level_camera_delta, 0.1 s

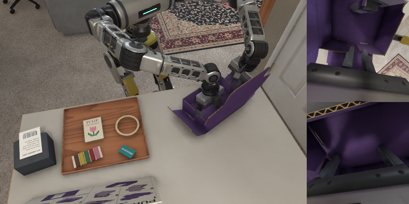R 229 806 542, 13 98 -17, 79 0 61, 100. L 338 746 649, -12 99 8, -58 -14 80, 21. Base. Camera 822, -1 80 60, 100 2 0

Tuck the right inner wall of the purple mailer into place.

R500509500501501501501 L501510499500501501501 B500500500
